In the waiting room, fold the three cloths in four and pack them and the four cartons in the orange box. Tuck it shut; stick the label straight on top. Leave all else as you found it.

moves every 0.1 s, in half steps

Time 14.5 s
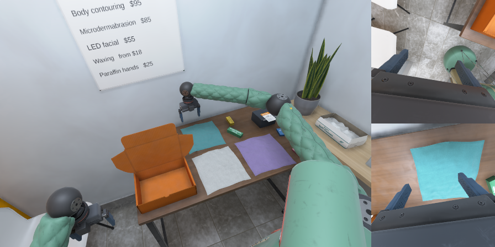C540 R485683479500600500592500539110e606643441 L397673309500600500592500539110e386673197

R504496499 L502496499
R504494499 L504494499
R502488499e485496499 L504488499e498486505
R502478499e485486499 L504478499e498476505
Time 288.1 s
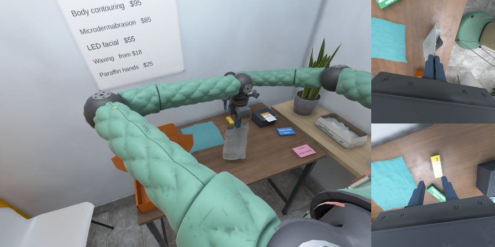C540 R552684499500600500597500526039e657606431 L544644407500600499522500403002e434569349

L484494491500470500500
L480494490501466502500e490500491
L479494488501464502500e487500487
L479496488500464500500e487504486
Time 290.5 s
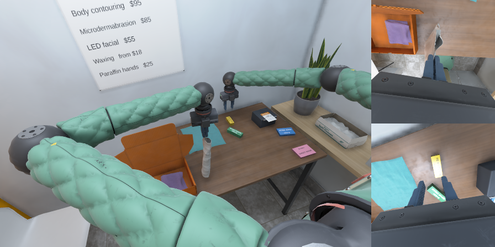C540 R551684499500600500597500526039e657607431 L503643393500600499599501516002e408569313

L442502478500474500500e480502454
L454502482500480500500
L472500486500488500500
L485498494
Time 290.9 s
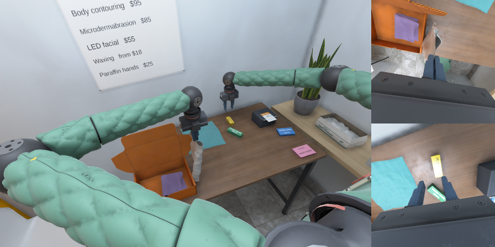C540 R551684499500600500597500526039e657607431 L493643390500600500595500530002e403569303

L499498498500498500500
hold
L504496499
hold
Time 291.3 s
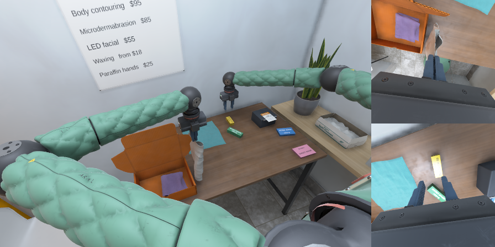C540 R551684499500600500597500526039e657607431 L492644390500600499595500531002e403569302

hold
hold
hold
hold
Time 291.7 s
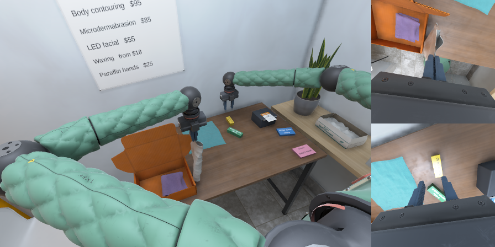C540 R551684499500600500597500526039e657607431 L492643390500600500595500531002e403569302

L504498499
hold
hold
hold
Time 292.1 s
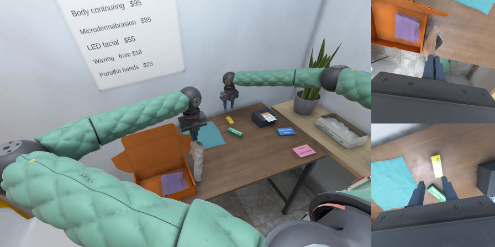C540 R551684499500600500597500526039e657607431 L493644390500600499595500531002e403569303

hold
hold
hold
hold
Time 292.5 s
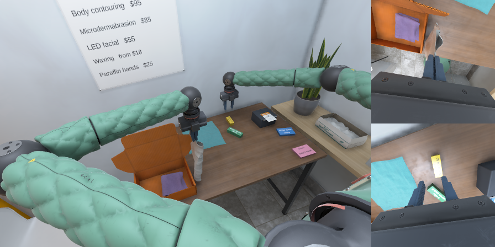C540 R551684499500600500597500526039e657607431 L493644390500600499595500531002e403569303

hold
hold
hold
hold
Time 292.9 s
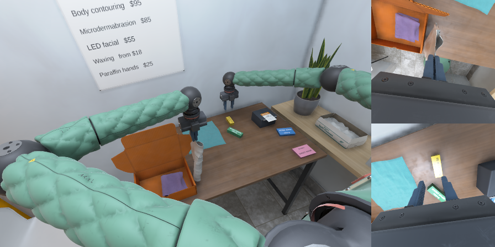C540 R551684499500600500597500526039e657607431 L493644390500600499595500531002e403569303

hold
hold
hold
L496498495
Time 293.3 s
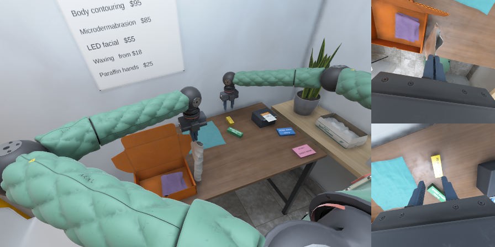C540 R551684499500600500597500526039e657607431 L493644390500600499595500531002e403569303

L487502494
L476506491
L469510490
L464512487
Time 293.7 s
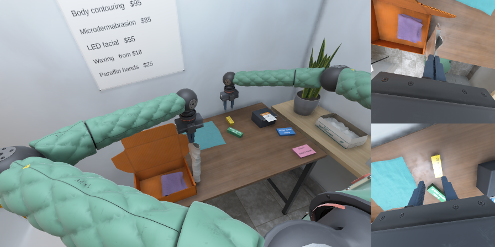C540 R551684499500600500597500526039e657607431 L488645388500600499595500531002e401570298

L463516485
L461518486503500501500
L466518486e492506477
L466520486
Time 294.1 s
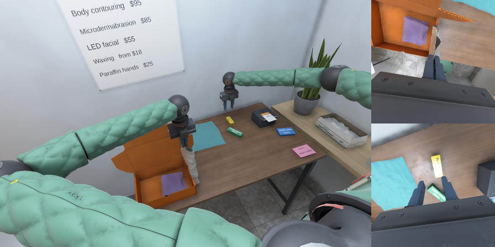C540 R551684499500600500597500526039e657606431 L480649386500600500595500530002e399572291

L468522488
L468528488
L469526490
L468528488
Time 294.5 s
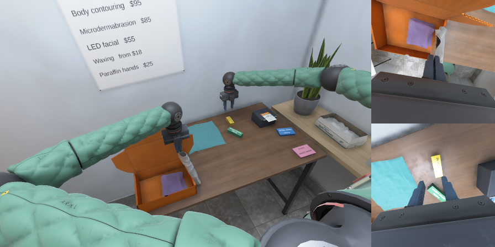C540 R551684499500600500597500526039e657606430 L473655384500600500595500530002e397574285

L470528487
L470528487
L470526487
L470526487
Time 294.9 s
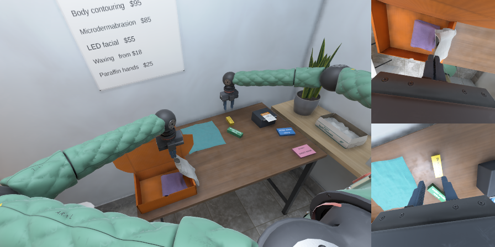C540 R551684499500600500597500526039e657606430 L465662382500600500595500531002e396577279

L471526489
L468526488
L468526488e497506492
L468526488
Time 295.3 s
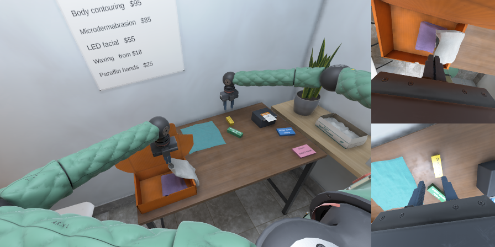C540 R551684499500600500597500526039e657607431 L458668379500600501595500530002e395579274

L468522488
L468520486
L468526486
L468526486
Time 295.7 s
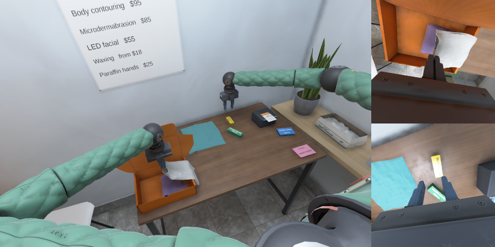C540 R551684499500600500597500526039e657607431 L451673377500600500595500530002e394581269

L468524486
L468524486
L468524488e502506499
L468524486e502506499
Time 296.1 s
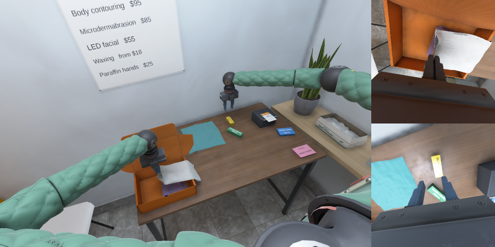C540 R551684499500600500597500526039e657607431 L444679375500600500595500530002e394582265

L468522486e500502500
L467524484e500510500
L466518486
L465516485
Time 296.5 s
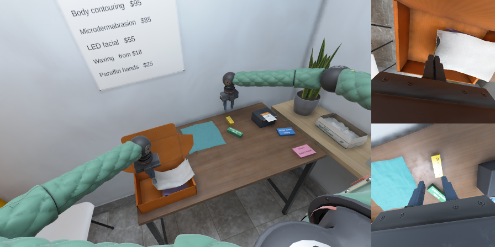C540 R551684499500600500597500526039e657607431 L436685372500600501595500530002e394583261

L463518485
L465516485
L470512487
L475508490
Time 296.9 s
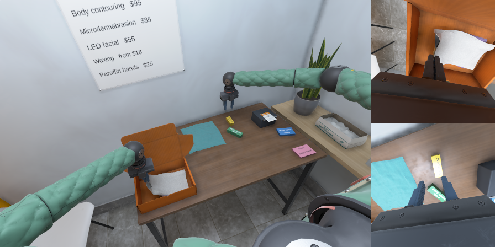C540 R551684499500600500597500526039e657607431 L429689369500600501595500530002e394584257

L482504491
hold
hold
hold
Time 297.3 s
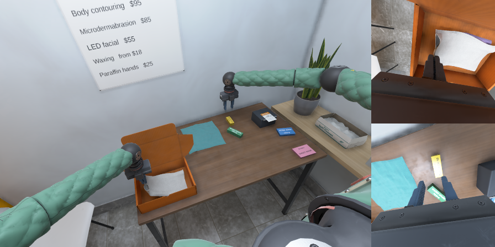C540 R551684499500600500597500526039e657607431 L426689368500600501595500530002e394584255

hold
L508494499
L516490503
L525486506
L532482508498498501500
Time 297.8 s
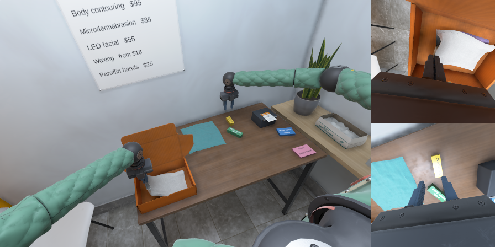C540 R551684499500600500597500526039e657607431 L428689369500600501595500531002e394584256

L539482510
L542482511499500498500
L544486512
L544488512
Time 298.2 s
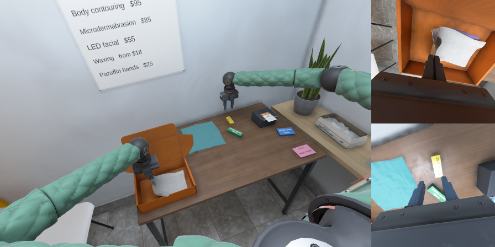C540 R551684499500600500597500526039e657607431 L437686371500600500595500531002e394584261

L544490510e503498546
L544492510e504498549
L544494512e506506547
L546498510e505510545
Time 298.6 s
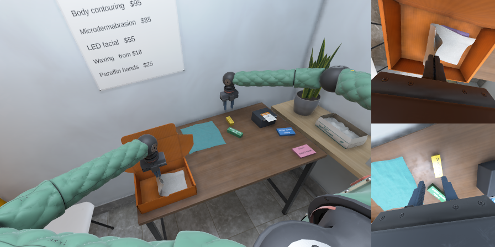C540 R551684499500600500597500526039e657607431 L445685374500600500595500531002e394584266

L546502510
L544508510
L544506512
L544512510
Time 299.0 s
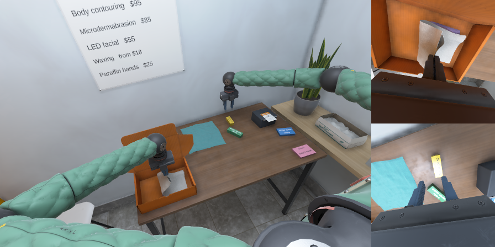C540 R551684499500600500597500526039e657608431 L454686376500600500595500531002e395586273

L541514509
L541516507
L539520508
L537524508
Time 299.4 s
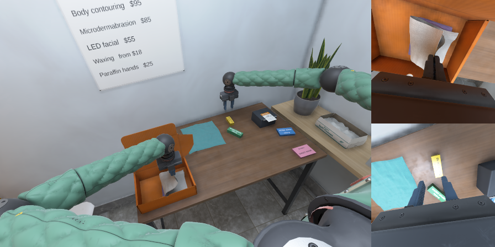C540 R551684499500600500597500526039e657608431 L462690378500600500595500531002e397588280

L534528507
L531530504e514518546
L528532503
L525532504
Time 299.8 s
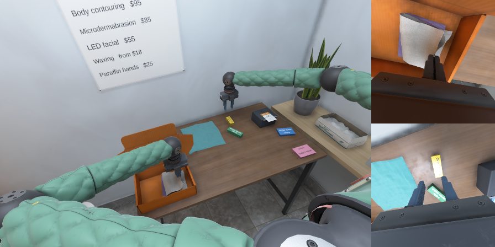C540 R551684499500600500597500526039e657607431 L468697380500600500595500531002e398591286

L522534503
L516530503
L511524501
L510518499
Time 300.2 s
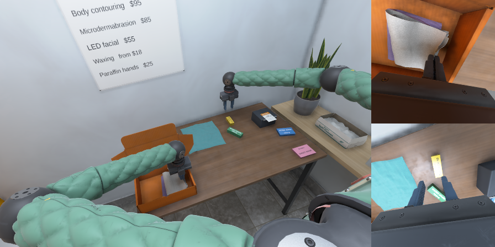C540 R551684499500600500597500526039e657607431 L471704380500600500595500531002e400596290

L508508499
hold
hold
hold
L502504499
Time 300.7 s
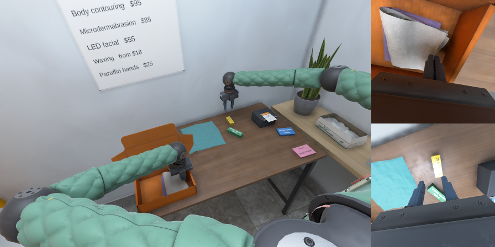C540 R551684499500600500597500526039e657607431 L472705380500600500595500531002e400597290

L502512499501500502516
L502510499
L502500499
L504484499
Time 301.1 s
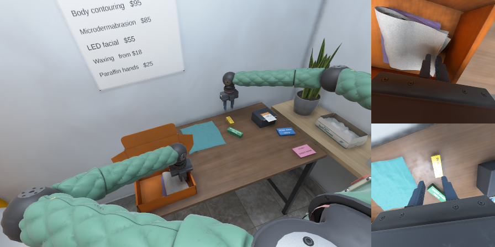C540 R551684499500600500597500526039e657607431 L472707381500600500595500531018e401598291

L506472498e503488514
L506456500
L504446501
L506448500
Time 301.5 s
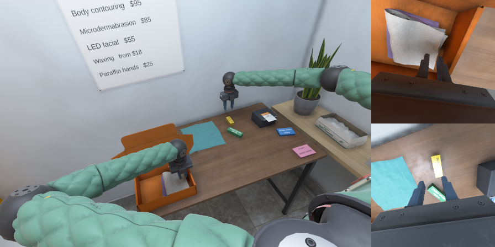C540 R551684499500600500597500526039e657607431 L473700381500600500595500531018e400594290

L509450501498500501504
L513456502
L516458503500500500506
L518460504e505488520
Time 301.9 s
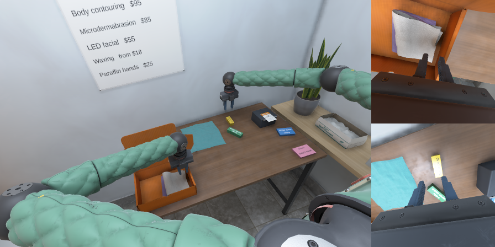C540 R551684499500600500597500526039e657607431 L475691381500600500595500531024e399591290

L518464504e507486525
L517470505
L514478504
hold
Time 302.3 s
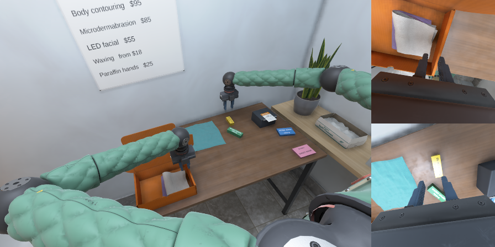C540 R551684499500600500597500526039e657607431 L477685382500600500595500531024e400588292

hold
hold
Le503492516
Le504472524
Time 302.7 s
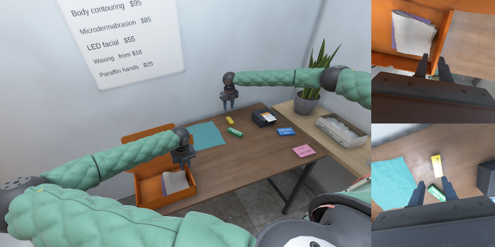C540 R551684499500600500597500526039e657607431 L478685382500600500595500531024e400587292

L504496499e507458532
Le511456537
Le511454538
Re477508502 Le513454538
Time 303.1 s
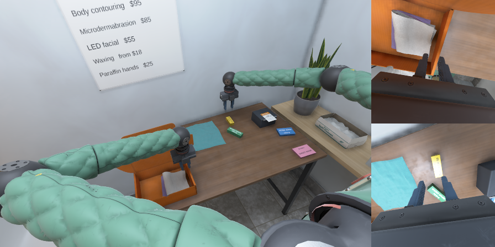C540 R551684499500600500597500526039e657607431 L478685382500600500595500531024e401577297

Le516450541
Le516448539
Le518454540
Le521450543
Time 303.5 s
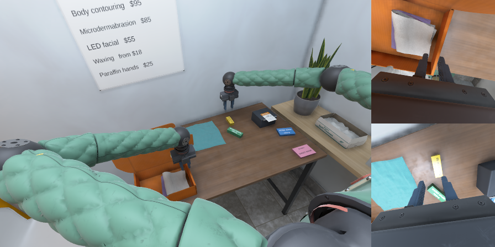C540 R551684499500600500597500526039e657606431 L478685382500600500595500531024e403566302

Le524456545
hold
hold
hold
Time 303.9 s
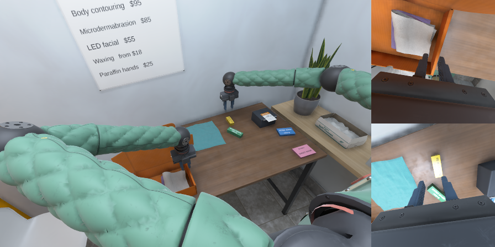C540 R551684499500600500597500526039e657607431 L478685382500600500595500531024e406559306

L504496499500500500503
L517494505e503520516
R499496498 L534494514500500500504e507544525
R497498499500498500500 L555492525e511562537
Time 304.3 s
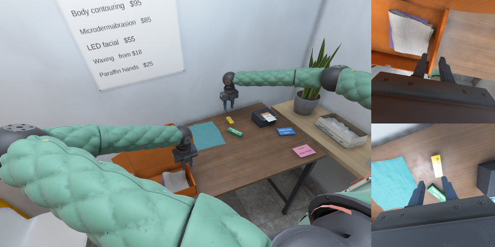C540 R551684499500600500597500526039e657607431 L481684384500600500595500531028e406562307

R494500500 L571490533500502500503e522552556
R492500501 L580490540e535530577
R489500499 L586490546e547512592
R487502500500498500500 L584492547
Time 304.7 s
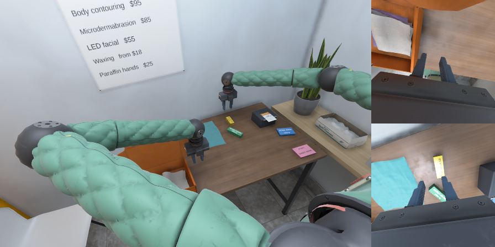C540 R549684499500600500596500527039e655607431 L496683392500600499595501530031e411568320

R485502499 L581492546502500499505
R482500498502498499500 L576494548
R480502498503498501500 L569496546500502500500e554514577
R478504499 L565496547e555510574
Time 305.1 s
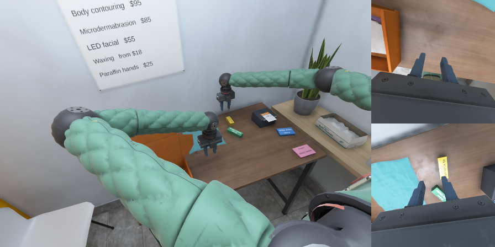C540 R545686500500600500596500528039e651608431 L512682402500600500595500530036e422570335

R479504501500498500500 L561496547502502499504e549512563
R475502500 L557496548e547516558
R472506499 L552502552e552522558
R466510499 L545506563500500500500e554526558
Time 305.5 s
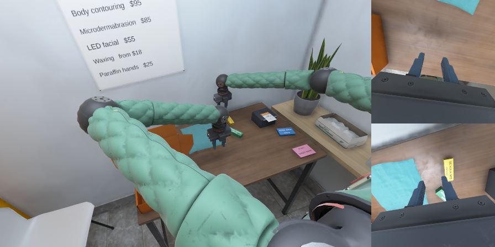C540 R540688500500600500596500529039e646609431 L524683412500600500596500529040e432571347

R458508502 L541510581e559528560
R452510502 L534518592e564536563
R449518499501500502500 L530530598
R448520501 L521534598501500502500
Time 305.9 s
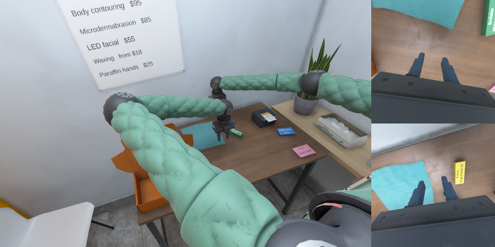C540 R532690501500600500596500529039e635611431 L531686428500600499596500529040e444576358

R453518504 L518536593e568550550
R460526499 L512542578e564552544
R470530498 L507546557e554554534
R483536500 L502548531e539552522
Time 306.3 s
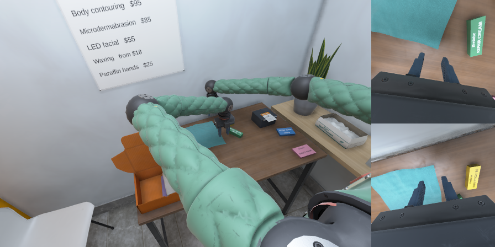C540 R523697502499600500596501529039e625614429 L535696448499600499596501529040e456584366

R490542497 L501554510e531552515
R499544496 L498548501
R499538496 L499538498
R501522496 L499522496
